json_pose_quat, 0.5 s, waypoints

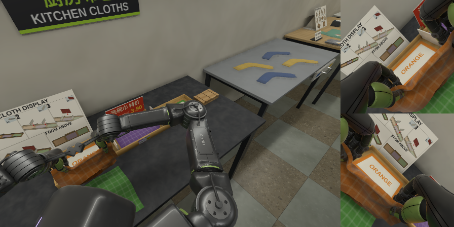R 494 -86 194, -1 1 -100, 98 18 -1, 0, tips 15 38 125, 21 52 126, 4 51 126, -13 47 122, -28 49 109. L 497 69 193, -1 0 -100, -98 21 1, 0, tips 18 -46 124, 21 -61 125, 4 -49 126, -12 -49 122, -27 -52 109. Base. Camera -14 -54 764, 60 -45 -66, -61 -79 -2
{"right": {"position": [0.494, -0.086, 0.194], "rotation": [0.005, -0.639, -0.769, 0.000], "gripper": 0.000, "thumb": [0.015, 0.038, 0.125], "index": [0.021, 0.052, 0.126], "middle": [0.004, 0.051, 0.126], "ring": [-0.013, 0.047, 0.122], "little": [-0.028, 0.049, 0.109]}, "left": {"position": [0.497, 0.069, 0.193], "rotation": [0.002, 0.628, -0.778, -0.003], "gripper": 0.000, "thumb": [0.018, -0.046, 0.124], "index": [0.021, -0.061, 0.125], "middle": [0.004, -0.049, 0.126], "ring": [-0.012, -0.049, 0.122], "little": [-0.027, -0.052, 0.109]}, "base": [0.000, 0.000, 0.000]}

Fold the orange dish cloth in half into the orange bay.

{"right": {"position": [0.494, -0.085, 0.194], "rotation": [0.004, -0.639, -0.769, 0.001], "thumb": [0.016, 0.056, 0.119], "index": [0.020, 0.042, 0.122], "middle": [0.005, 0.047, 0.123]}, "left": {"position": [0.497, 0.070, 0.192], "rotation": [0.003, 0.628, -0.778, -0.002], "thumb": [0.016, -0.057, 0.119], "index": [0.020, -0.056, 0.123], "middle": [0.005, -0.044, 0.124]}}
